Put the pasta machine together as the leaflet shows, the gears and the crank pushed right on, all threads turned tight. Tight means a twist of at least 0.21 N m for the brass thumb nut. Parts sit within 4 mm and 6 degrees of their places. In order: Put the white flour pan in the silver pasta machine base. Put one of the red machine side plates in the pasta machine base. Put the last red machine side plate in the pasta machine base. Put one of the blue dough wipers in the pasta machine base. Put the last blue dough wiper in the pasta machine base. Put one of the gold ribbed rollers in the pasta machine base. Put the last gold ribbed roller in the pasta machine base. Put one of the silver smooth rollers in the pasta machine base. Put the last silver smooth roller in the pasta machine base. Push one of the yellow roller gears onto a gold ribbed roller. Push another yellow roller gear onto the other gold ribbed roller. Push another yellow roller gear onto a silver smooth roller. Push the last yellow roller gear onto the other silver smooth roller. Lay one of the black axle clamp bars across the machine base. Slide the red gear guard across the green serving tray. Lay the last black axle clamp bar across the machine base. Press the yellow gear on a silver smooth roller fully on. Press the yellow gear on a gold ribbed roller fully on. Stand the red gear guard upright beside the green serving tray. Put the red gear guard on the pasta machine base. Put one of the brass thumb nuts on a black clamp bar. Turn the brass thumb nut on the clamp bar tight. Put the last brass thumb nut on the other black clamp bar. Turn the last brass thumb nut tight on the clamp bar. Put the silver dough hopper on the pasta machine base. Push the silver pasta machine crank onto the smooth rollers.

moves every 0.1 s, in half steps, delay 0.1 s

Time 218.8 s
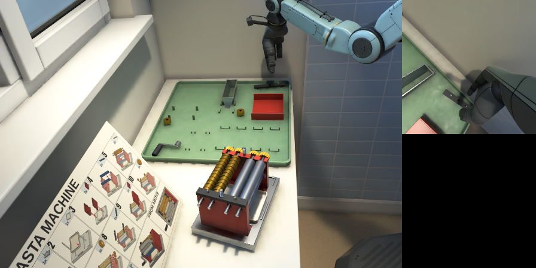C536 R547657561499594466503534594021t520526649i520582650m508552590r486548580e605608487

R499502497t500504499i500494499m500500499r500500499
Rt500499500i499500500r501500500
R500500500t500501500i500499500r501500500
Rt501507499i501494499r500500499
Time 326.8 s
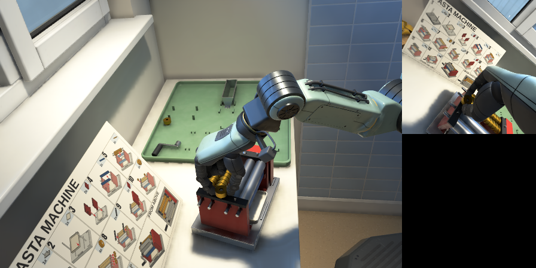C536 R493640391500600500404500527009t517537648i522575650m509555575r486551568e597616417

R499500502500502500500
R499500502500512500500
R500500500500524500500
R500500500502530501500
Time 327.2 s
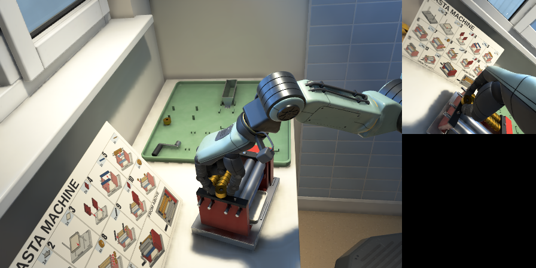C536 R493640391500600499406500533009t518537648i522575650m509555575r486551568e597616417

R500500500502530501500t510522493i501481494
R499500502500530500500
R499500502500528500500
R499500502501518498500
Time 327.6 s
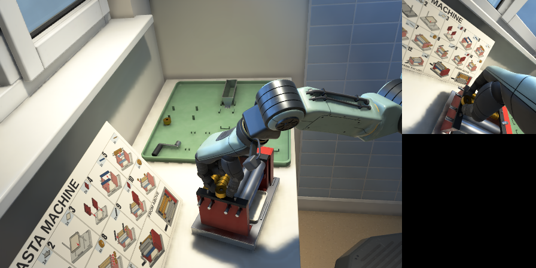C536 R493640391500600500415500553009t517536648i521575650m509555575r486551568e595614413

hold
Rt512522493i503482494
R500500500500502500500
hold
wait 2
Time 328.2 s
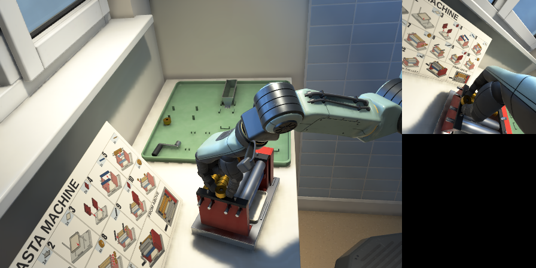C536 R493640391500600500418500557009t518536648i522575650m509555575r486551568e594612412

R500500500500486500500t508515496i501488496
R500500500500472500500t502503499i500497499
R500500500500466500500t499500500i500501500
R500500500500468500500t499499500
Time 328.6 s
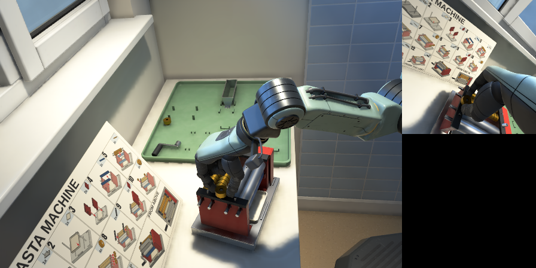C536 R493640391500600500410500545011t519535648i521576650m509555575r486551568e595614414

R500500500499480502500
Rt499499500i500501500
Rt500497500i500503500
Ri500504500
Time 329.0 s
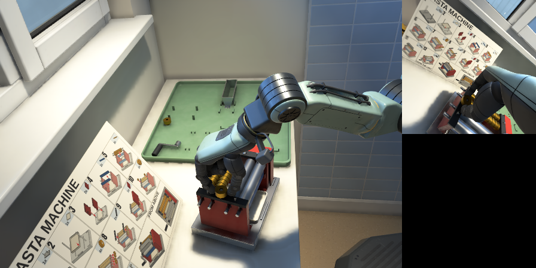C536 R493640391499600500406499533014t518533649i521578650m509555575r486551568e597616416

Ri500502500
R500500500501494498500i499501500m500499506r500498505
R500500500501490498500t501500500m500499507r500497508
R500500500498486499500m499500507r500497508
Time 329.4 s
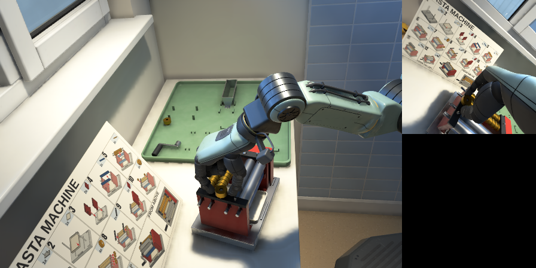C536 R493640391500600500404500529017t518531649i520581650m509553580r486549572e597616417

R500500500498482499500t501502500i500499500m499499510r500499508
R499500502500482500500t501505500i500495500
R501500503499486502500
Rt501500500i500495500
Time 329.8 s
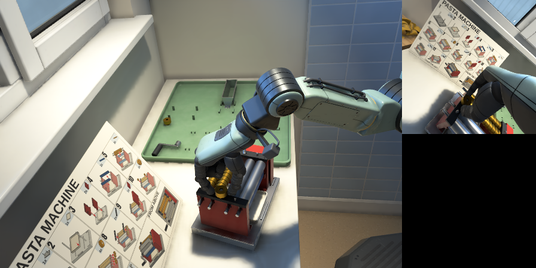C536 R493640391500600500402500518013t519534649i521578650m508552589r486548580e597616418

R500500500500500500500t500501500i500499500
Rt500508498i501491498m500500498r500500498
R501500498500500500500t501518495i503483494m500500496r500500496
Rt502523493i504478492
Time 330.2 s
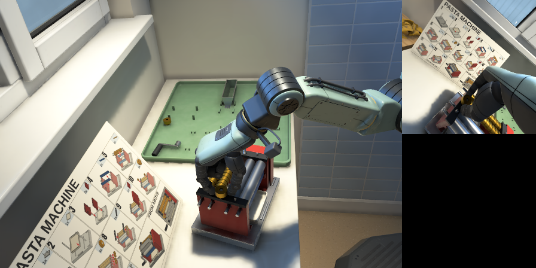C536 R493640391500600500401500517011t520535649i521576650m508552589r486548579e598617419

Rm500500496r500500496
Rt502522493i504478493m500500496r500500497
Rm500500496r500500497
Rm500500496r500501497
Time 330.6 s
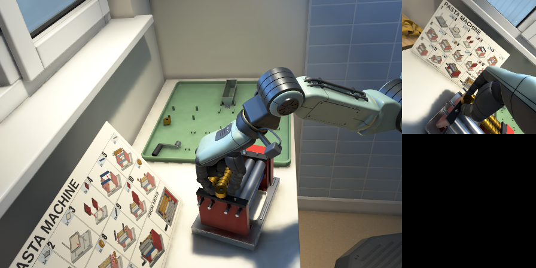C536 R493641391500600500401500517009t520536648i522576650m508553583r486548574e598617419

Ri503478492m500500496r500501497
R499498497500510500500
R499498497500524500500m500500497r500501497
R500498500500534500500
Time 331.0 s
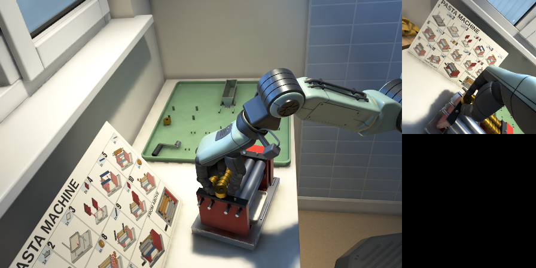C536 R493641391500600500403500523009t519536648i522575650m508553579r486549571e598616418

R500498500500536500500m500501497r500501498
R500498500500536500500t505522493r500501498
R500498500500536500500
R502498501501536498500
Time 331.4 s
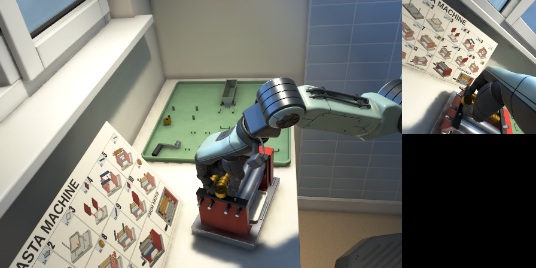C536 R493641391500600499412500548009t515536648i522575650m508554576r486551568e596614414

R502498501501536498500t510522494i502480493r500501500
R502498501502526501500
Rt513522494
R502498501501502498500
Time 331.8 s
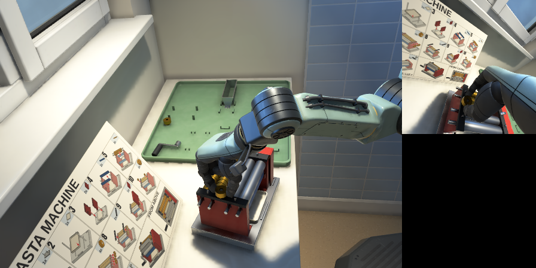C536 R493641391499600500425499566008t513537648i522574650m508554576r486552567e592611411

Rt515522493
hold
R502498501500502500500
hold
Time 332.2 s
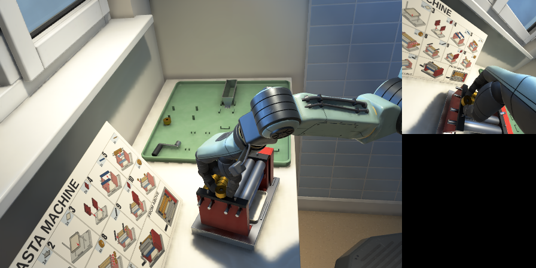C536 R493641391500600500424500565008t514537648i522574650m508554576r486552567e592611410

Rt515523493
hold
hold
Rt516523493
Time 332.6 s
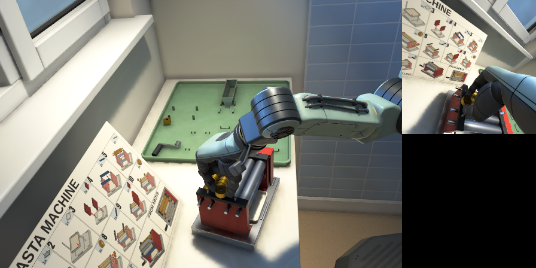C536 R493641391500600500424500566008t515536648i522574650m508554576r486552567e592611410

hold
hold
R502498501
Rt515523492i502481493
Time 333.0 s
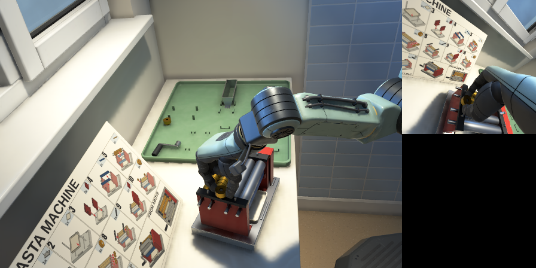C536 R493640391500600500424500565009t517536648i522574650m508554576r486552567e592611411

hold
hold
R500498500500486500500t509515496i501487496
R500498500500472500500t501504499i500497499
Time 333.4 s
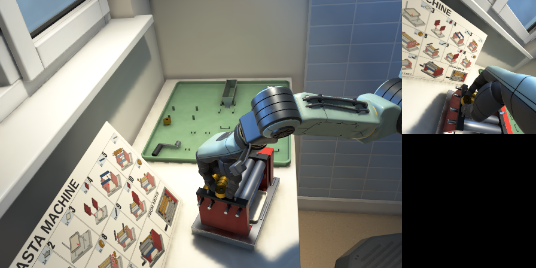C536 R493640391500600500423500564009t518536648i522575650m508554576r486552567e592611411

R500498500500466500500t499500500i501500500
R500498500500468500500t498499500i501500500
R500498500499480502500i500500499
Rt499499500i499500500
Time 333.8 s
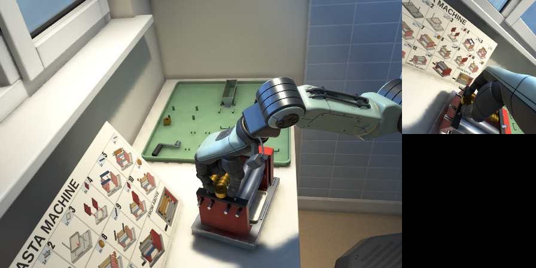C536 R493640391500600500410500544012t518534649i523577650m508554576r486552567e595614414

Rt499497500i499503500
Rt500496500
Rt500497500
Rm500499504r500499503
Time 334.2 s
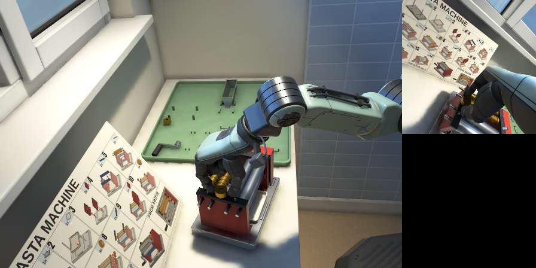C536 R493640391499600500410499543016t517532648i521579650m508554576r486552567e596615415

Rt501499500
R500502500r500499503
hold
hold
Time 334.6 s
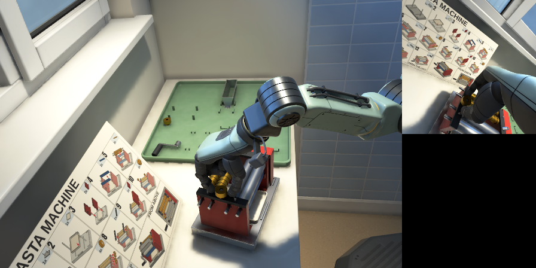C536 R493640391499600500410499543016t518531648i521580650m508553579r486551571e596615415

Rt501498500
hold
R501500498500496500500
R501500498500490500500
R502500501498480499500
R502500501498470499500
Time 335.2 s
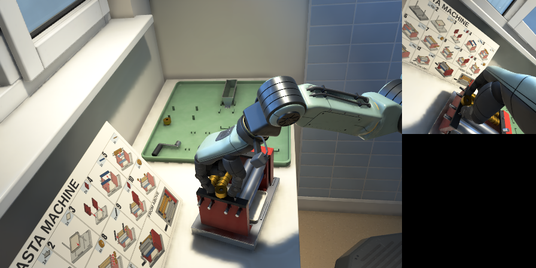C536 R493640391500600500408500539016t518531648i521580650m508553580r486551571e596615415

R500500500500468500500t501502501i499497500m500500510r500498509
R500500500500476500500t501504500i499496500
R500500500500486500500t501505500i500496500
R500500500t501505500i500499500
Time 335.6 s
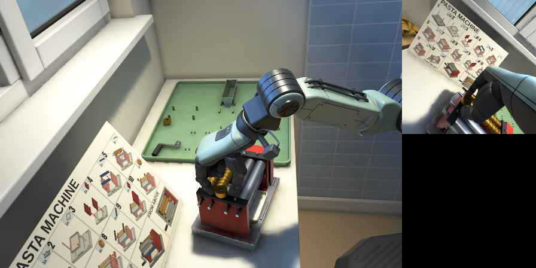C536 R493640391500600500402500519014t519532649i521578650m508552587r486549578e598616418

Rt500504500
Rt501505499i501492498m500500499r500500499
Rt501512497i502485496m500500496r500500496
Rt502519494i504478493
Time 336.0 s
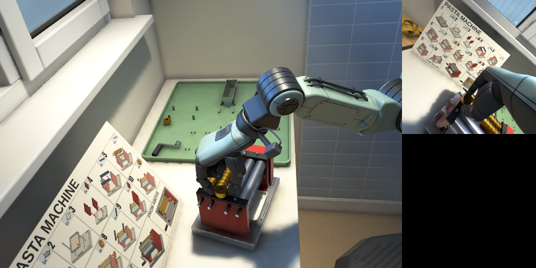C536 R493640391500600500401500517011t519535649i521578650m508553589r486549580e598616419

R500500500500498500500m500500496r500500496
Rt502521494i504478493m500500496r500500497
Rt502522493i503477492m500500496r500500497
Rm500500496r500501497
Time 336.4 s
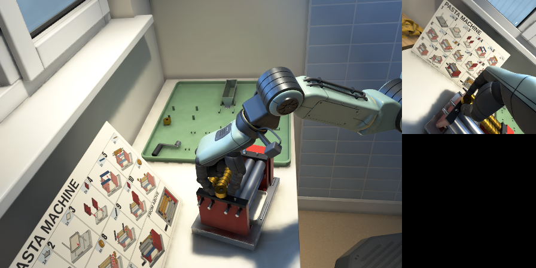C536 R493641391500600500401500516010t520536648i522576650m508553584r486549575e598617419

R501500498500504500500m500500496r500501497
R501500498500518500500r500501497
R501498498500530500500m500500497r500501497
R500498500500534500500
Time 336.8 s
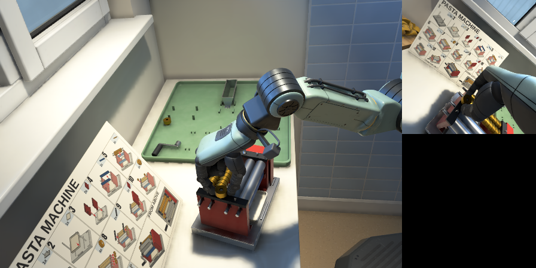C536 R493641391500600500403500522009t519536648i521575650m508553579r486550571e598616418

R500500500500536500500m500501497r500501498
R502500501500536500500t505518495i502481494r500501498
R501498503501536498500t506511497i501488496r500501498
R502498501503536499500t508510498i501489497
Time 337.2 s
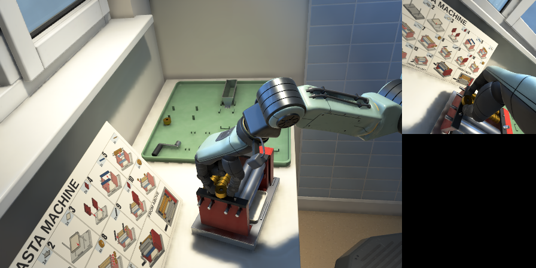C536 R493641391500600499412500548009t515536648i521575650m508554576r486551568e595614414

R502498501502532501500t509513497i502487496
R502500501500520500500t509516496i502485496
Rt509518495i502483495
Rt509520494i502481494
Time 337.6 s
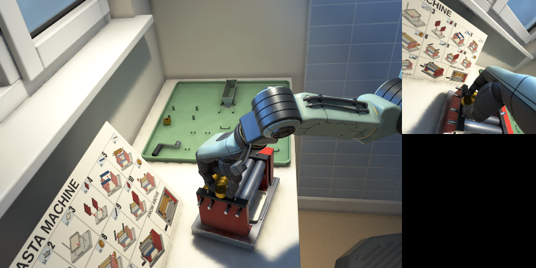C536 R493641391499600500425500566009t515536648i522575650m508554576r486552567e592611411

Rt510523493i503479492
hold
Rt511523493i503480493
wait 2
R503498499500486500500t508516496i501486496
